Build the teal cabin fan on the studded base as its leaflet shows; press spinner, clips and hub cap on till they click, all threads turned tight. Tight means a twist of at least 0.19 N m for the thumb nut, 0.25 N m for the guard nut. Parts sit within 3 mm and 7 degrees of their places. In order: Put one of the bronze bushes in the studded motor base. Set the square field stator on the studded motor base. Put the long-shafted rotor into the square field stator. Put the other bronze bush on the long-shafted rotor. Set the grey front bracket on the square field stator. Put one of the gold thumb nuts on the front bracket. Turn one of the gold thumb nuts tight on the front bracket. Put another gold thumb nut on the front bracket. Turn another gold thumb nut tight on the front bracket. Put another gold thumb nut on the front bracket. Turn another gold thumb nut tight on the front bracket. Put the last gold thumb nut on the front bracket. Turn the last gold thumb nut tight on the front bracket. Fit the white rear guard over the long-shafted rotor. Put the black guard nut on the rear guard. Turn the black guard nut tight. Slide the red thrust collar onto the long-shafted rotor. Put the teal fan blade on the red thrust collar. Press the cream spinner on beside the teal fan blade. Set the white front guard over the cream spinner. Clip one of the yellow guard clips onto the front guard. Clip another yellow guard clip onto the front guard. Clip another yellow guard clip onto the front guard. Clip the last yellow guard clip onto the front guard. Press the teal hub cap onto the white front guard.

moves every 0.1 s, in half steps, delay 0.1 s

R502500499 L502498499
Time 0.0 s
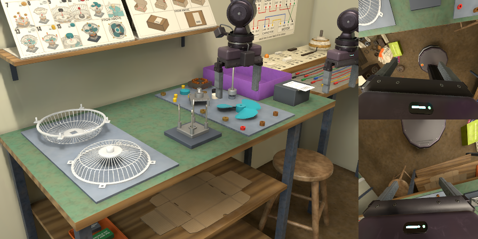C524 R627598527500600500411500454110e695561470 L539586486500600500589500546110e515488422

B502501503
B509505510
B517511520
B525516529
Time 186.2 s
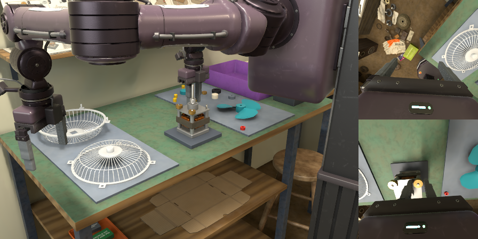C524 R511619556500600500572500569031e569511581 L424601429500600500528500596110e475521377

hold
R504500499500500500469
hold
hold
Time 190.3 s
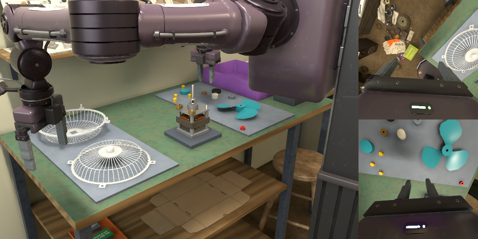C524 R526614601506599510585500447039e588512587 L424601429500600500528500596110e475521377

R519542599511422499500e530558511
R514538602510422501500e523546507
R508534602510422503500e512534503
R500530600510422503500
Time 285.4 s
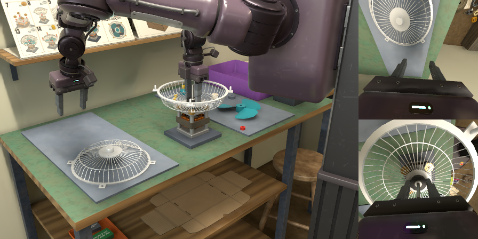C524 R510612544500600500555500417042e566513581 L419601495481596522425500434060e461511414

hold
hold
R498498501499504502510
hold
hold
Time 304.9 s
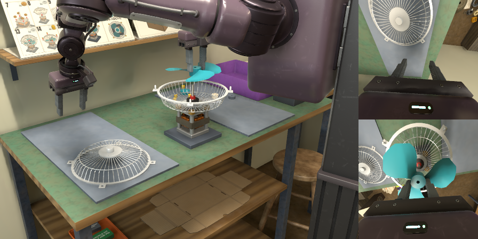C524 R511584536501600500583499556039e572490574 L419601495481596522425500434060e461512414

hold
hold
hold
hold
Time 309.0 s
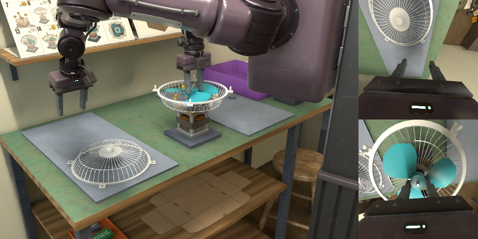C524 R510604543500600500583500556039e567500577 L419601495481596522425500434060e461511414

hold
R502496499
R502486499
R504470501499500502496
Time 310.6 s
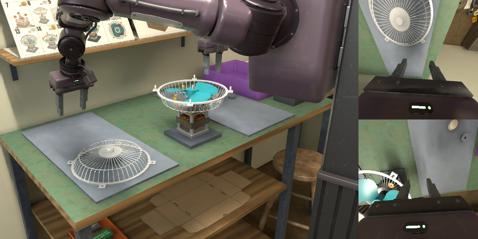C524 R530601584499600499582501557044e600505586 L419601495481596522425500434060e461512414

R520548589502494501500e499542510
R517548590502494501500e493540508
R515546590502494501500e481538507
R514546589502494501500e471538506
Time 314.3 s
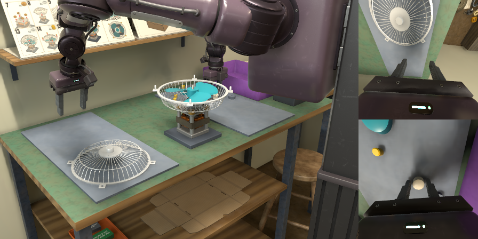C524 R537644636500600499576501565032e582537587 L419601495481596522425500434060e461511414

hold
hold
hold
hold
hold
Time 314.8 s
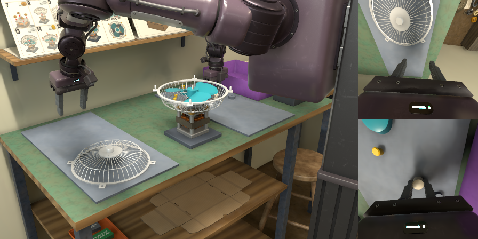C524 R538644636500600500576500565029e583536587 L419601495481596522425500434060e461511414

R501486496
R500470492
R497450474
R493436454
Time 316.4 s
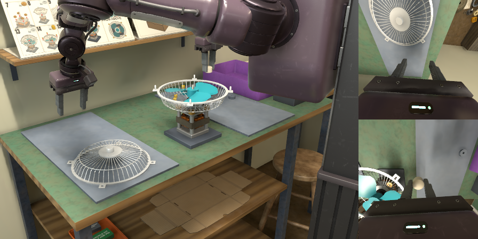C524 R525596583500600501570500571029e598509587 L419601495481596522425500434060e461511414

R475450407498496499500e456448479
R474456405498496499500e452456478
R472466402e448456472
R472478402e442464471
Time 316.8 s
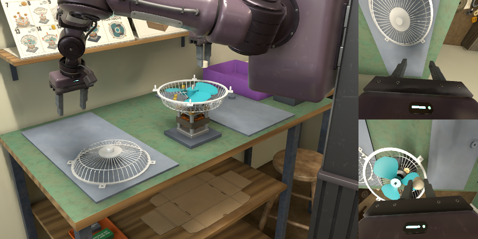C524 R519586562500600500568500574029e589498583 L419601495481596522425500434060e461511414

R474498409e438484476
R479518423e440500483
R487526452
R496524478
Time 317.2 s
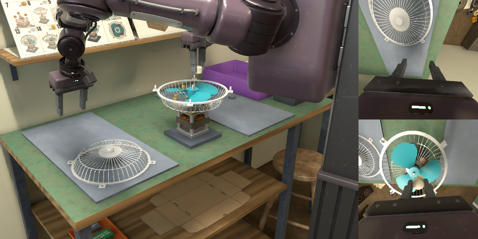C524 R513587544500600500568500574029e577493578 L419601495481596522425500434060e461511414

R502514494
hold
hold
hold
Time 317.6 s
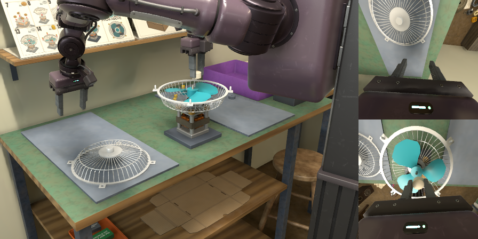C524 R513590542500600500568500574029e574495577 L419601495481596522425500434060e461511414

hold
hold
R502500501
R503500503
hold
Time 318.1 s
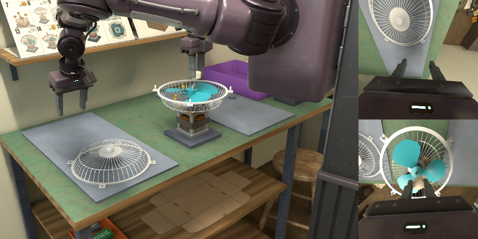C524 R513590543500600500568500574029e574495577 L419601495481596522425500434060e461511414

hold
hold
R496506501
R488512505
R488512505
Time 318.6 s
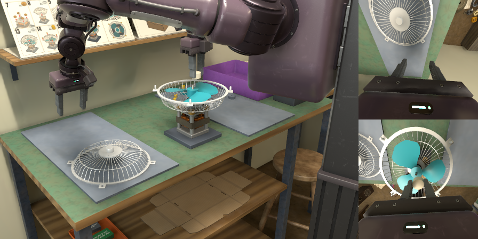C524 R512590543500600500568500574029e574495577 L419601495481596522425500434060e461511414

R491512504
R495510503
R500508500
R502508499
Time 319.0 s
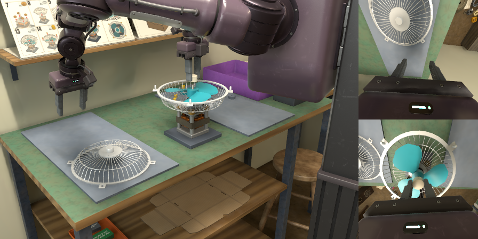C524 R510593544500600500568500574029e571497577 L419601495481596522425500434060e461511414

R504508499
R504510499
R502512501
R502512501
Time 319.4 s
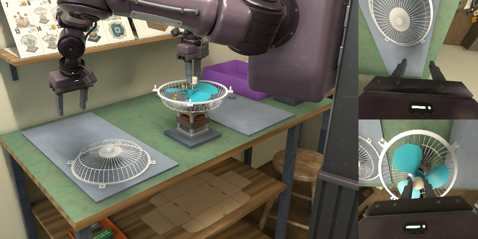C524 R510595544500600500568500574029e570498577 L419601495481596522425500434060e461511414

R502510499
hold
hold
hold
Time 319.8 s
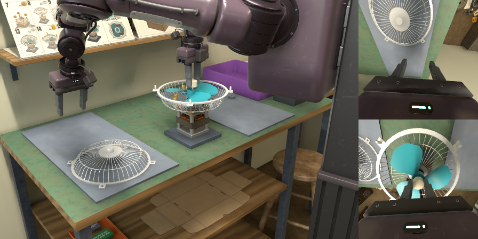C524 R510598544500600500568500574029e570499578 L419601495481596522425500434060e461511414

R504504501
R504510501
R502514501
R502514501
R504516499
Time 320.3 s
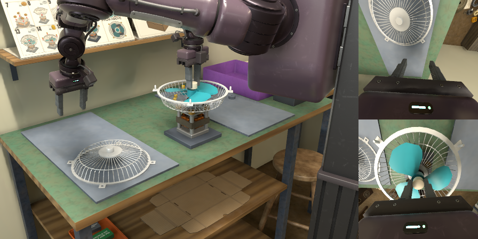C524 R509599544500600500568500574029e569500578 L419601495481596522425500434060e461511414

R504520501
R504520501
hold
hold
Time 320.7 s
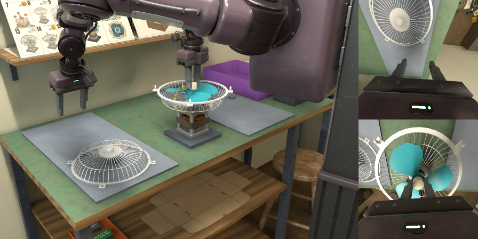C524 R509600544499600500568500574029e569500578 L419601495480596522425500434060e461511415

hold
R506512502
R506504502
R506496500
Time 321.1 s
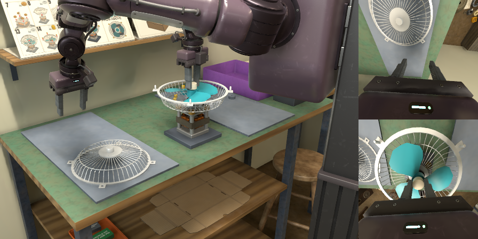C524 R509600544500600500568500574029e569500578 L419601495481596522425500434060e461511415

R506490500
R504490499
hold
hold
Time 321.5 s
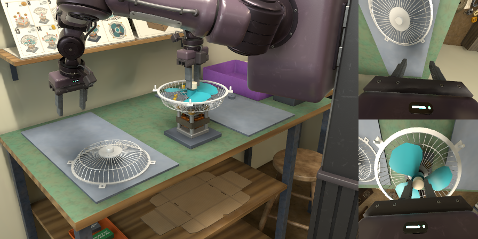C524 R509600544500600499568500574029e569500578 L419601495481596522425500434060e461511414

hold
R502492499500500500510
R502492499500500500509
hold
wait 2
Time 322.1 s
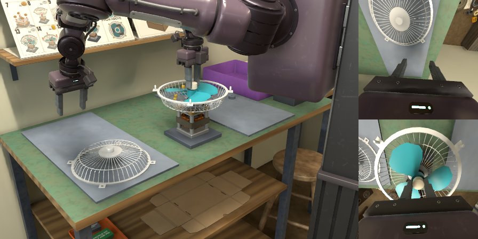C524 R509599544500600500568500574037e569500578 L419601495481596522425500434060e461511414

hold
R504498501 L504500501500500500478
R504488501 L512502501499508498500
R505474504500500500522 L523506500497516497500
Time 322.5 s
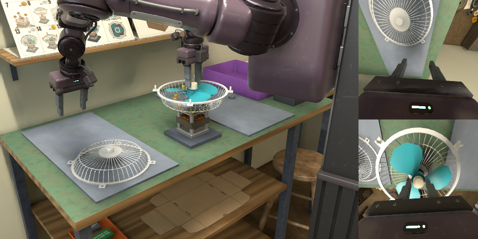C524 R510598544500600500568500574038e570500578 L419601495481596522424500435060e461511414

R515458519500504500500e525478499 L532508499495524496500
R526450539500510500500 L538512499493530496500
R540462564500520500500 L540512499491532495500
R551482582500528500500 L540514499491532495500
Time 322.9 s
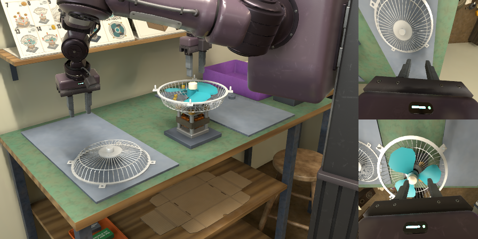C524 R513589550500600500572500570056e576496579 L426604495488597521413500451038e461511415

R556502587500530500500 L537516500491530495500
R558512588500530500500e567520520 L537516500490530497500
R558516586501532498500e564520515 L536516498490532497500
R559518584501532498500e561524512 L537516496490532497500
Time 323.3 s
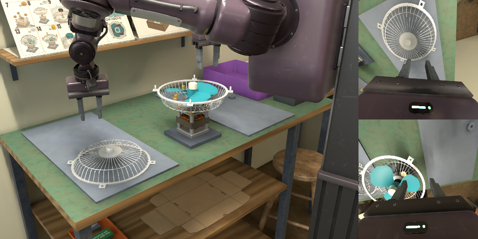C524 R525590570500600499586501551060e594499584 L434607495496599515404500474038e461510418

R557520583502530501500 L533518495490532497500
R557518583502532501500 L530520496492532500500e496514522
R559518584501532498500 L528526498492530500500e496518522
R557518583501530498500 L524528497490530499500
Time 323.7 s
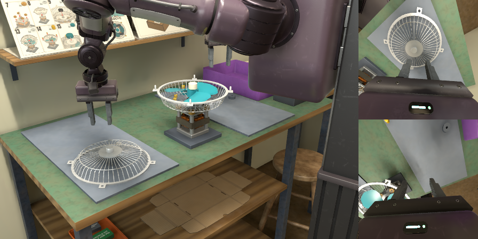C524 R538594589500600499596501528060e609505586 L441612494500600509400500498038e461511422

R558520581502526501500 L518530497489532501500
R556520581502520501500 L513530498491530502500e498518529
R553518576502512501500 L509528496493524502500e497524524
R546514563 L504522495496518501500e498518520
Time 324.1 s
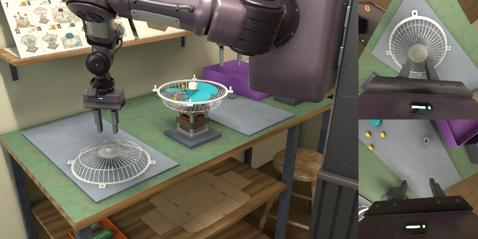C524 R551599608499600499599501510060e619512586 L444619494500600501402500521038e460514428

R533508545 L501510496498510499500e499510510
R519504526 L501502496
R510500509
hold
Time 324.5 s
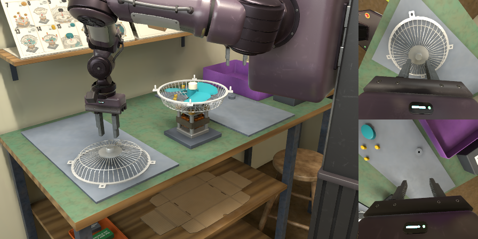C524 R557601617499600500600501510060e622514585 L445621494501600500404501528038e460516430

hold
R499498498
L501502498
L501512498
L501526498
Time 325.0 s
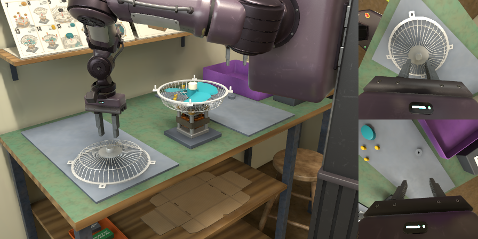C524 R557601617499600500600501510060e622515585 L445622494501600500404501528038e460516430

L499540498
L501548496499502502500
L501540496
L501528496502500501500
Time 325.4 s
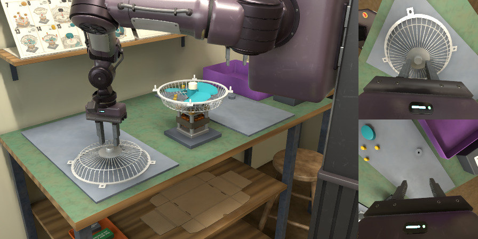C524 R557601617499600500600501510060e622515585 L445630494500600499404500528038e460521433

L501514496
hold
L501498498
L501498498500500500462
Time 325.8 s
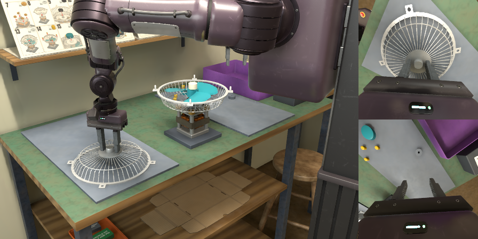C524 R557601617499600500600501510060e622515585 L445634494500600500404500528038e460523433

hold
hold
hold
hold
hold
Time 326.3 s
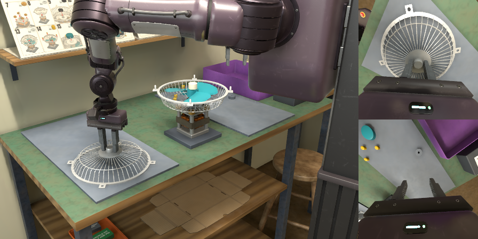C524 R557601617499600500600501510060e622515585 L445634494500600500404500528023e460523433

hold
hold
L501486498
L502468499
L509442496
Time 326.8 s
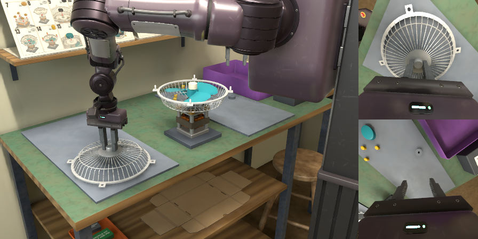C524 R557601617499600500600501510060e622515585 L444632494500600500404500528023e460523433

L520420495
L530406496
L540402497
L548402501
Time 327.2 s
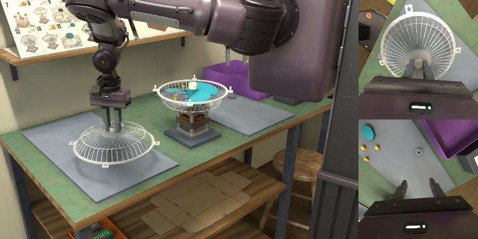C524 R557601617499600500600501510060e622515585 L450614494500600500404500528023e460514428

L553406505e512452495
L558410509500502500500e515450504
L564414515500504500500e521440512
L571420521e529432523
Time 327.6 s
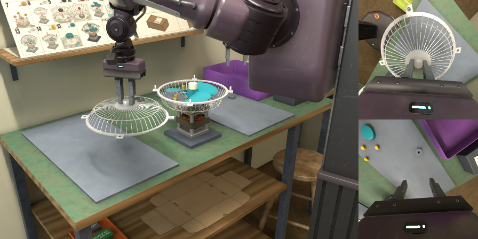C524 R557601617499600500600501510060e622514585 L462594496499600500404499529023e463503425

L578428527498502499500e532438534
L582440532500504500500e530452540
L585450537501504498500e535452544
L590460541501504498500e534460554
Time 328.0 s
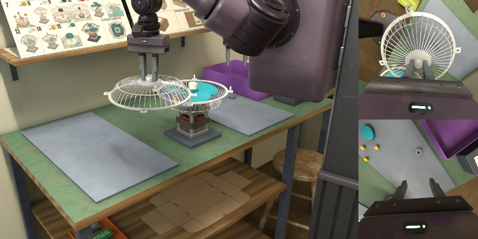C524 R557601617499600500600501510060e622515585 L479579503499600500405499531023e470490430

L592470543e528476560
L593484546e526490568
L593496546501504498500e527498570
L586514542
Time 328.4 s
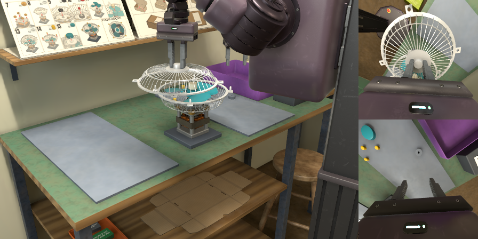C524 R557601617499600500600501510060e622514585 L500574513500600499406500533023e477483443

L570528533
L542530519
L519524506
L507512498
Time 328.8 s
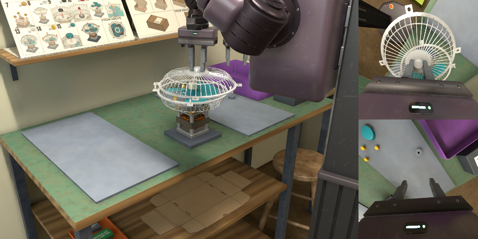C524 R557601617499600500600501510060e622514585 L513580520500600499406500534023e481486456

hold
hold
L501498498
hold
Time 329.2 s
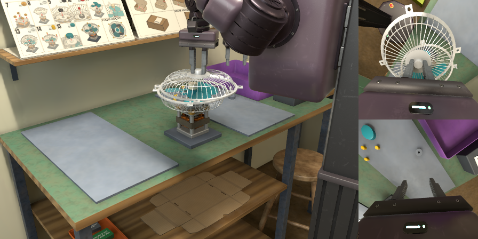C524 R557601617499600500600501510060e622514585 L513581520500600500406500534023e481487457

hold
hold
L499500496
hold
hold
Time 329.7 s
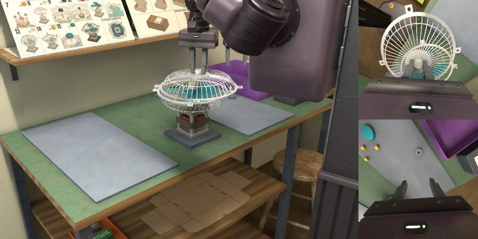C524 R557601617499600500600501510060e622514585 L513581520500600500406500534023e481487457

hold
L498498508
L496500522
L495502538
